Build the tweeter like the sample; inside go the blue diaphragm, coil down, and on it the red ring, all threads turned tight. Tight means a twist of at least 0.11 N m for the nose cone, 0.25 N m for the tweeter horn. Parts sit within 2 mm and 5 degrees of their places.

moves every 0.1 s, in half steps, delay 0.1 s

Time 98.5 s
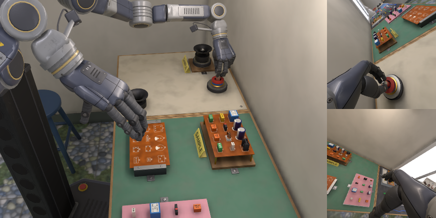C539 R472601367500600500598500480096t515488623i521606624m504606625r487607622l472604602e399584319 L551676526500600500473500596008t516466624i524443625m506443625r490457556l478458550e472621545

L497502503501420501500t500503500i500497500m500497500
L496502501500404500500t500504500i500496500m500496500
L497500500499402499500e429544503
L500498500499406499500t500501500m500498500
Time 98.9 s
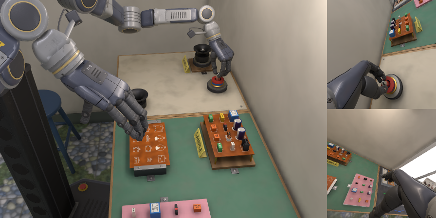C539 R472601367500600500598500480096t515488623i521606624m504606625r487607622l472604602e399584319 L550676527499600501422499563016t516470625i524439625m506439626r490457556l478458550e454631549

L499498499499408499500
L499498499500408500500i500499500
L500498500500408500500t500499500m500499500r500501502l500501501
L500498500500406500500r500502506l501502505
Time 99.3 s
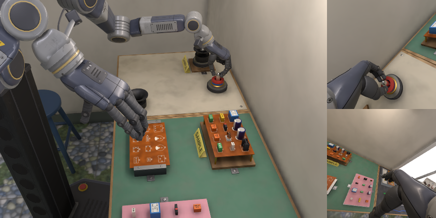C539 R472601367500600500598500480096t515488623i521606624m504606625r487607622l472604602e399584319 L551676526499600499400499498017t516470625i524438625m506438626r490457556l478458550e450639543

L499498501501404501500r500502504l501503505e538516459
L499500501501404501500t499500500i499499500m501500500r500502506l501501506
L499502501501402501500t499500500r500501505e567494460
L497502500501402501500l500500503
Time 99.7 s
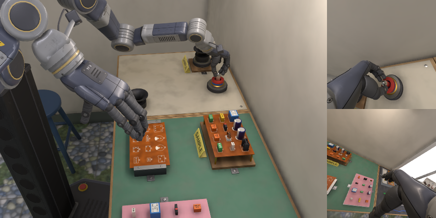C539 R472601367500600500598500480096t515488623i521606624m504606625r487607622l472604602e399584319 L551676526500600499421500439017t516470625i524438626m506437626r490459561l479461556e456641536

L497498500501406501500l500500502
L497500500501436501500r500500501
L497502500501474501500r500500501
hold
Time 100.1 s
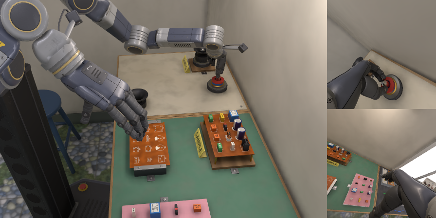C539 R473601367500600500598500480096t515488623i521606624m504606625r487607622l472604602e399584319 L551676526501600500473500404018t515470625i523437626m507437626r490460565l479461559e470638527

hold
hold
hold
Lt500497500i500503500m500503500
Lt500494500i500505500m500506500
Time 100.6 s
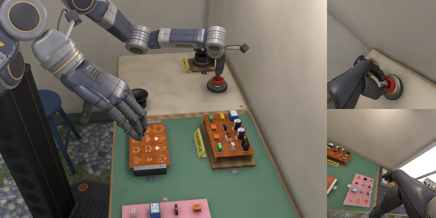C539 R472601367500600500598500480096t515488623i521606624m504606625r487607622l472604602e399584319 L551676526500600500476500403018t515470625i523437626m507437626r490460566l479461559e471638527

Lt500494500i500506500
Lt500499500i500506500m500501500
Lt500495498i500502499m500503498
Lt501487496i499505498m499507497r500500498l500500499
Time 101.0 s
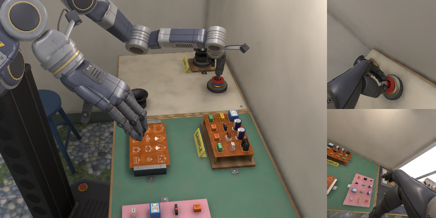C539 R472601367500600500598500480096t515488623i521606624m504606625r487607622l472604602e399584319 L551676526500600500475500403012t515468625i524441626m507440626r490460566l479461559e471638527

Lt502482494i499506497m499509496r500500497l501500497
hold
L499500501500502500500r500500497l501499497
L500504503500510500500t501484495i498506498r500500497
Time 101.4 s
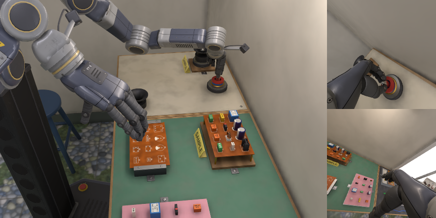C539 R472601367500600500598500480096t515488623i521606624m504606625r487607622l472604602e399584319 L551676526500600500475500403009t515466624i524442625m506442626r490460563l479460556e470638527

L500510503500520500500l500500498e485502514
L501510504500548500500t502481493i498507497m500509496r500500497l500500498e464510528
L501510504499576501500t502479493i499508497l500500498e439518537
L500510503499590501500t502477492i499509497m500510496r500499497l500499498e431518537
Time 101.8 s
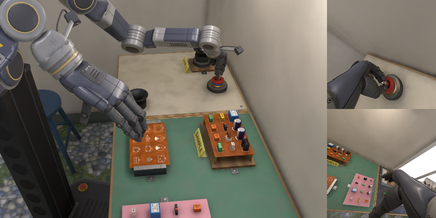C539 R472601366500600500598500480096t515488623i521606624m504606625r487607622l472604602e399584319 L551677526500600500443500418009t516467625i523443625m506442625r491460559l479460554e463640532

L500510503500594500500l500499498e433510537
L500510503500594500500t501477492e442500537
L499510501500594500500t500477492m499509496r499499499l500499499e456488541
L500510500497596500500
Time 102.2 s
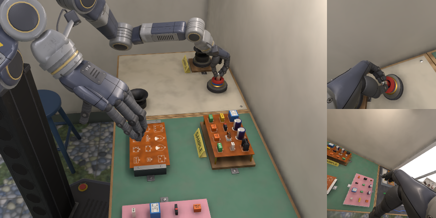C539 R472601366500600500598500480096t515488623i521606624m504606625r487607622l472604602e399584319 L551677527500600501403500475009t518467625i524442625m506443625r490459557l478459552e451639541

L500510500499596501500t497478491m500508496r499499499
L499510501500592500500
L499510501499590499500t493478492i498510496r500498499
L499510499497592500500
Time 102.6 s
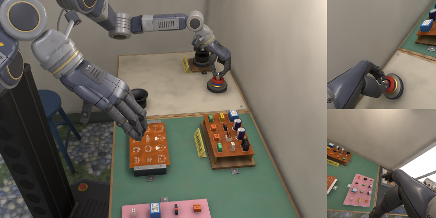C539 R472601367500600500598500480096t515488623i521606624m504606625r487607622l472604602e399584319 L551677527499600501407499536007t523465624i524441626m506445624r490458556l478458551e451634548

L499508499500594500500t488480492i497513495m500505497
L497508497500596500500
L497508497499594501500t484482493i498515495m500503499
L497506497499568501500
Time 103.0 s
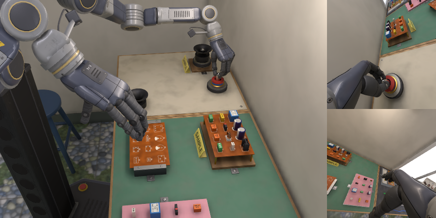C539 R472601367500600500598500480096t515488623i521606624m504606625r487607622l472604602e399584319 L551677527500600500459500591002t527461623i524439626m505448623r490457556l478458551e468622547

L496504496500530500500i498517494m501500500
hold
L496504498
hold
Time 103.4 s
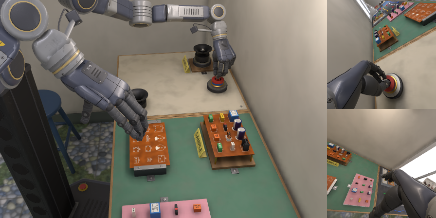C539 R472601367500600500598500480096t515488623i521606624m504606625r487607622l472604602e399584319 L551677527500600500471500596001t528460623i526439626m505449623r490457556l478458551e472620546

hold
Le501488507
Le504474516
Le505468517
Le505468514
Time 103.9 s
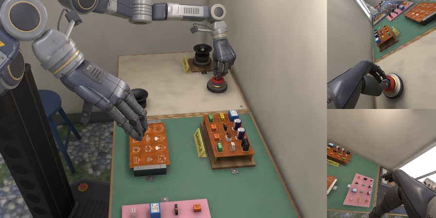C539 R472601367500600500598500480096t515488623i521606624m504606625r487607622l472604602e399584319 L551677527500600500471500596001t528460623i526439626m505449623r490457556l478458551e472616549

Le508468512
Le507466510
Le510466507
Le511466506
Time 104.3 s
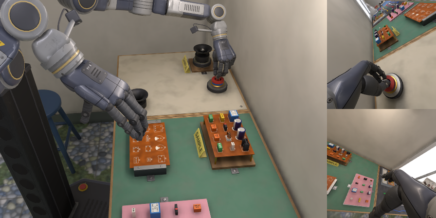C539 R472601367500600500598500480096t515488623i521606624m504606625r487607622l472604602e399584319 L551677527500600500471500596001t528460623i526439626m505449623r490457556l478458551e473608552

Le514466503
Le514466501
L494506497500500500500t490490496i497511496e511470500
L494504497500494500500t496497499i499503499m500499500e500482506
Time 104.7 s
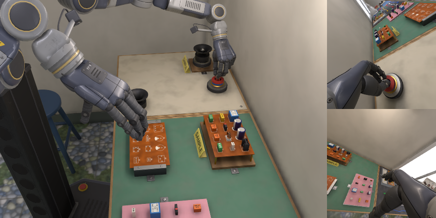C539 R472601367500600500598500480096t515488623i521606624m504606625r487607622l472604602e399583319 L551677527500600500471500596001t529460623i526439626m505449623r490457556l478458551e475600553

L494504497499486501500t500501500i500499500e490494510
L494504497499484501500t499502500i500498500m500497500
L494502497500484500500t499503501i500497500m500496501
L494496497500484500500t498504500i500496499m500493501
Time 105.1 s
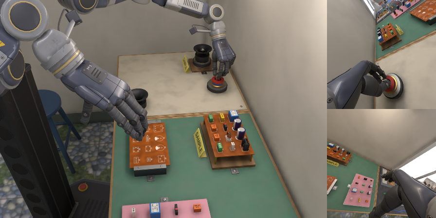C539 R472601367500600500598500480096t515488623i521606624m504606625r487607622l472604602e399584319 L551677527500600500461500592004t530462623i526437626m505449622r490457556l478458551e472599556

L494488497500484500500t491516501i499489499m500481502r500500503l500500503
L494484497500488500500t488525501i499483500m501469502r500502506l501502505
L497478500500494500500t490528501i499478500m501470501r500503507l501503504
L497472500500500500500t494527501i499476500m501472501r500501504l501502504
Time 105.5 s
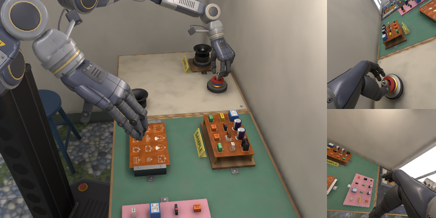C539 R472601367500600500598500480096t515488623i521606624m504606625r487607622l472604602e399584319 L551676527500600500452500588034t522477624i525426625m505430624r490457559l478459554e470597558

L490468495500504500500t497523500i499480500m500476501r500500502l500501503
L468470489500506500500t498518498i499487499m500483500r500500502l500500502e482472516
L444476481500508500500i499492499r500501503l500500502e468470524
L426484476500508500500i500495499r500500502e451478529
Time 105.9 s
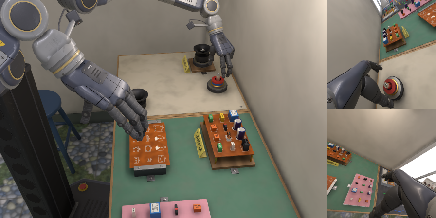C539 R473601367500600500598500480096t515488623i521606624m504606625r487607622l472604602e399584319 L548669526500600500454500589095t516508624i524399626m506396626r490459564l479461558e467592560

L418490473500508500500r500500501e447480528
L415492473500510500500e448478523
L413496471499510501500
L415500470499508501500
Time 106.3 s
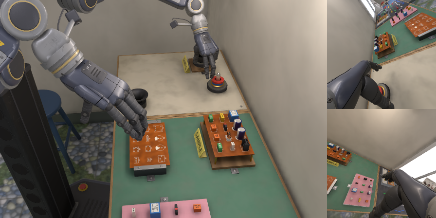C539 R472601367500600500598500480096t515488623i521606624m504606625r487607622l472604602e399584319 L531667520500600501460500592096t515512623i524396625m506394625r490459566l478461560e455587567

L415502470500508500500e453484514
L415502470500510500500e456482511
L413502471499510501500e452488509
L415504473499508501500e454490507
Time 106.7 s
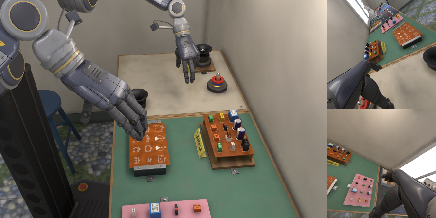C539 R472601367500600500598500480096t515488623i521606624m504606625r487607622l472604602e399584319 L512667513500600500467500594096t515512623i524396625m506394625r490459566l478461560e444584570

L416506471500508500500e456488505
L416508471500508500500e457488504
L416510471500510500500e463490501
L416512471500510500500e463490501
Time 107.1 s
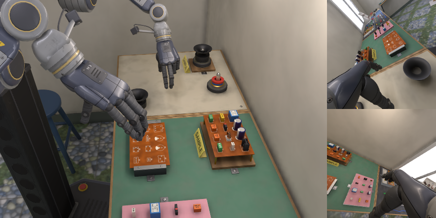C539 R472601367500600500598500480096t515488623i521606624m504606625r487607622l472604602e399584319 L493669507500600500472500596096t515512623i524396625m506394625r490459566l478461560e433581571

L418514473500508503500e467494500
L427514475500508503500e483490499
L440516479500508500500e492488500
L454520485500508500500e501498499
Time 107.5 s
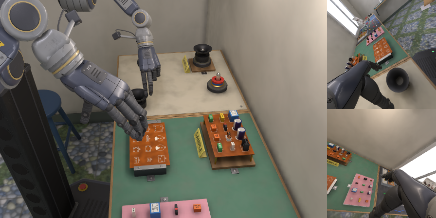C539 R472601367500600500598500480096t515488623i521606624m504606625r487607622l472604602e399584319 L476672501500600500479500598096t515512623i524396625m506394625r490459566l478461560e427579571

L469520490500508500500e503508500
L485512495e501506501
hold
hold
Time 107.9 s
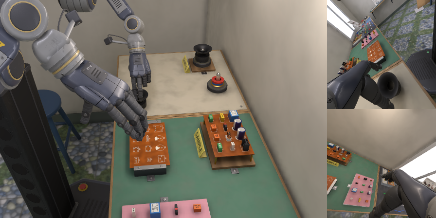C539 R472601367500600500598500480096t515488623i521606624m504606625r487607622l472604602e399584319 L469676498500600500484500599096t515512623i524396625m506394625r490459566l478461560e426579571

hold
hold
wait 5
L500512500
L500526500
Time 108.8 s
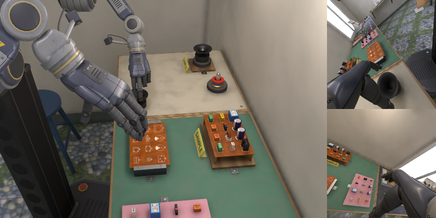C539 R472601367500600500598500480096t515488623i521606624m504606625r487607622l472604602e399584319 L469676498500600500484500599096t515512623i524396625m506394625r490459566l478461560e427579571

L500532500
L499530501
L497524500
L497518500
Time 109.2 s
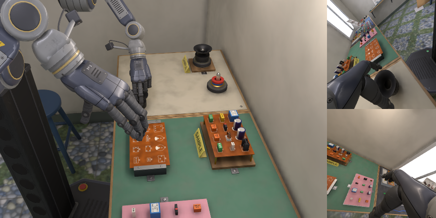C539 R472601367500600500598500480096t515488623i521606624m504606625r487607622l472604602e399584319 L469682498500600500484500599096t515512623i524396625m506394625r490459566l478461560e428584571

L499510501
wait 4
L497498500
hold
hold
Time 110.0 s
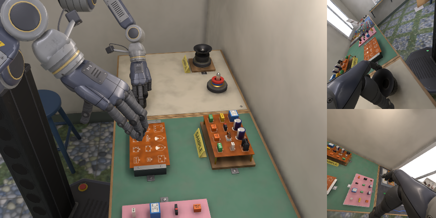C539 R472601367500600500598500480096t515488623i521606624m504606625r487607622l472604602e399584319 L469684498500600500484500599096t515512623i524396625m506394625r490459566l478461560e429587571

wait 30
Lt500492501i500503500m500504500
Lt500483501i500512500m500513500
Lt500484501m500513500
Lt500487500i500495498m500513500
Lt500497500i500494500m500501500
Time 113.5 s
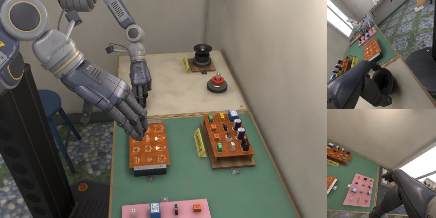C539 R472601367500600500598500480096t515488623i521606624m504606625r487607622l472604602e399584319 L469685498500600500484500599075t515496624i524404625m506408625r490459566l478461560e429587571

Lt500496500i500503501m500500501l500500499
Lt500493500i500509501m500501500r500500497l501500497
Lt500489501i500508501
Lt501489501i500504501m500503500r500500497l501499497
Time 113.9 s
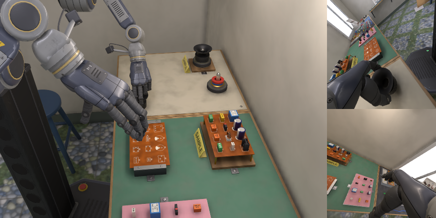C539 R472601367500600500598500480096t515488623i521606624m504606625r487607622l472604602e399584319 L469685498500600500484500599072t515494624i524404626m506409625r490459564l479461558e429587571

Lt501487500i499508501m500505500r500500497l501499498e490510498
Ll500500498e473518500
L499496501500498500500i499510501r500500497l500500498e472522496
L500482500500492500500t501490500m500502500l500500498e487494498
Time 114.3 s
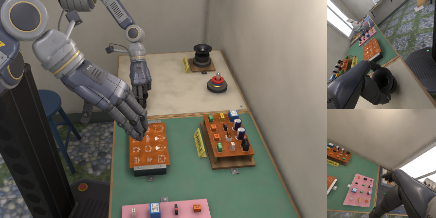C539 R472601367500600500598500480096t515488623i521606624m504606625r487607622l472604602e399584319 L469685498500600500484500599068t515491625i524403625m506412625r490459561l479460555e426589571

L504466502500484500500r500499497l500499498e503456503
L517452506500474500500e499442501
L532442511500466500500e493442498
L549440517500462500500r500499498l500499498e499446496
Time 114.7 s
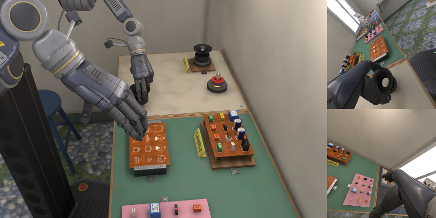C539 R472601367500600500598500480096t515488623i521606624m504606625r487607622l472604602e399583319 L472676499499600500469499595068t515491625i524404625m506412625r490459558l479459553e424582571

L564446522499462499500e512450495
L574454527499464499500
L580464530500464500500
L582470530500464500500
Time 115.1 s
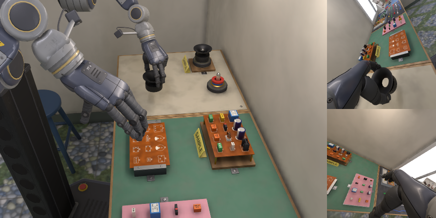C539 R472601367500600500598500480096t515488623i521606624m504606625r487607622l472604602e399584319 L487665505499600500443500582068t515491625i524404625m506412625r490458556l478458551e426571570

L584474529501462499500
L584480529501462499500e548474491
L585484530500464500500e537500496
L584486532499464499500e543504493
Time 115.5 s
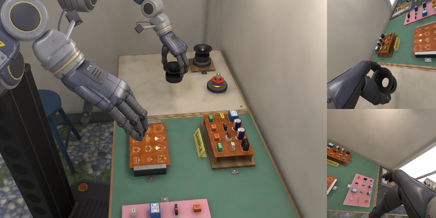C539 R473601367500600500598500480096t515488623i521606624m504606625r487607622l472604602e399584319 L506660511499600500422499563068t515491625i524404625m506412625r490458556l478458551e437563568

L584490532500462497500e547500492
L585494530501462499500e554500488
L587496532500462500500e559504484
L587498532500462500500e554508485
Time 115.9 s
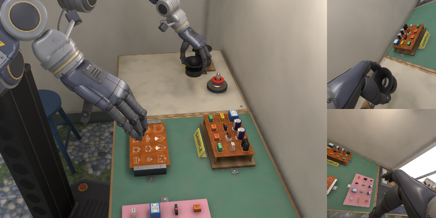C539 R472601367500600500598500480096t515488623i521606624m504606625r487607622l472604602e399584319 L528658519499600500406499535068t515491625i524404625m506412625r490458556l478458551e451564566

L584502529500462500500e554518485
L577506527501462499500e552526485
L567510525500464497500e544528486
L549516517500468497500
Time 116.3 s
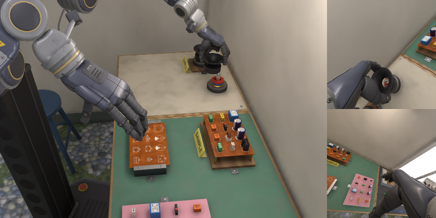C539 R472601367500600500598500480096t515488623i521606624m504606625r487607622l472604602e399584319 L544660524499600500401499510068t515491625i524404625m506412625r490458556l478458551e459568563

L531518512501474499500
L514510506500484500500
L503502503
hold
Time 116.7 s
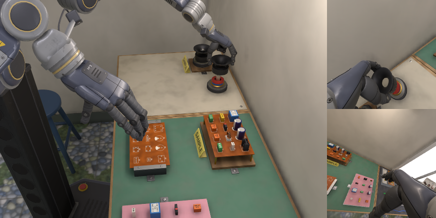C539 R472601367500600500598500480096t515488623i521606624m504606625r487607622l472604602e399584319 L551663527500600500400500494068t515491625i524404625m506412625r490458556l478458551e465573561

hold
L492518500
L489538500
L493552501e506536500
L496554501e513540496
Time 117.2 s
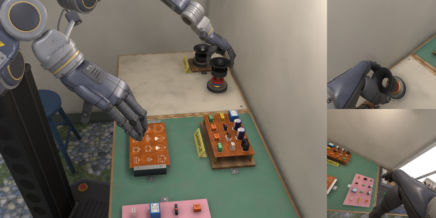C539 R472601367500600500598500480096t515488623i521606624m504606625r487607622l472604602e399584319 L550667526500600500400500494068t515491625i524404625m506412625r490458556l478458551e465577562

L499542499
L497528500
L496516498
hold
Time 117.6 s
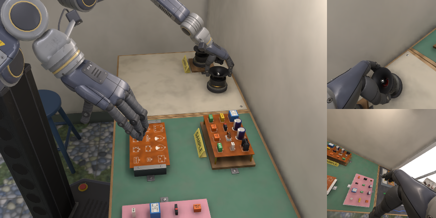C539 R473601367500600500598500480096t515488623i521606624m504606625r487607622l472604602e399583319 L549677526499600499400499494068t515491625i524404625m506412625r490458556l478458551e467584561

hold
hold
L499500501t501495500i499504501m500501500
L499500501500502500500t500499500i500500501m500500501
L499500501500504500500t500501500i500499500m500498500
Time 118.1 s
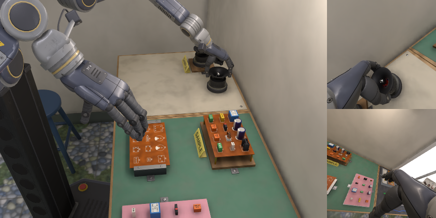C539 R472601367500600500598500480096t515488623i521606624m504606625r487607622l472604602e399583319 L550677526500600500400500495069t515492625i524403625m506412625r490458556l478458551e467584561

L499500501500504500500t500502500i500498500m500497500
Lt500503500i500497500m500496499
L497496500500502500500t500510500i500497500m500491500r500501502l500501501
L500484500t500517499i499496500m500485500r500503503l500502505
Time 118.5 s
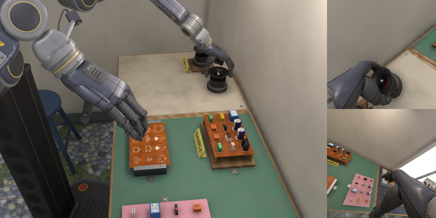C539 R472601367500600500598500480096t515488623i521606624m504606625r487607622l472604602e399583319 L550677527500600500400500497077t516496625i524398625m506408625r490458556l478459551e467584561

L500472500500498500500i499495499r500501506l500501504
L501462499500494500500r500501504l500501503
L503462500i500499500r500500503l501501504
L501476499500498500500r500500502l501501504
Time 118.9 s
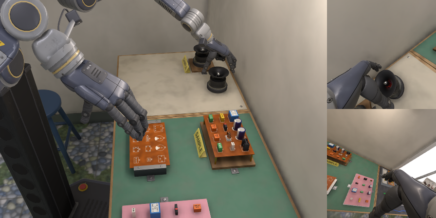C539 R472601367500600500598500480096t515488623i521606624m504606625r487607622l472604602e399583319 L550670527500600500400500495096t515511623i523393624m506395625r491460562l478461556e466579561

Li500502501r500500502
Lr500500502
Lr500500502l500500501
hold
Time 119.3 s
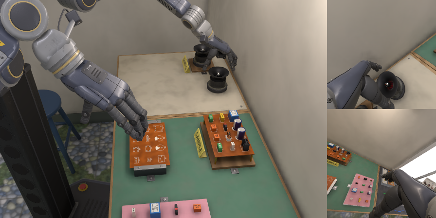C539 R472601367500600500598500480096t515488623i521606624m504606625r487607622l472604602e399583319 L551669526500600500400500494096t516512623i523396625m506395625r491460565l479461559e466578561

Lr499500502e488528508
Le477558513
Le468574513
Le470580506
